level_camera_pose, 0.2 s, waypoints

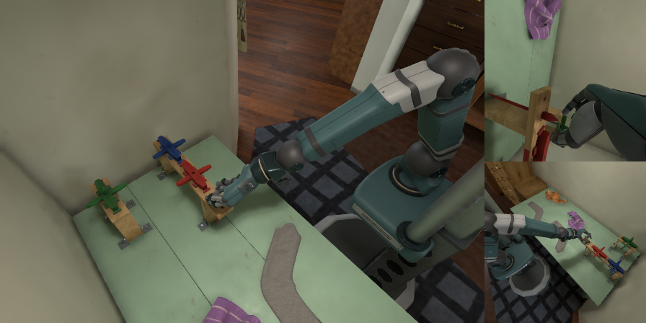R -76 639 405, -71 57 41, -50 0 -86, 23, tips 15 20 125, 15 73 126, 7 43 74. Base. Camera 854, 0 78 62, 100 0 0
R481660351429557541450500414023t500500500i500500500m500500500 B500500500

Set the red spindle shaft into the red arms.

R481663351429557541450500414015t500506500i500494500
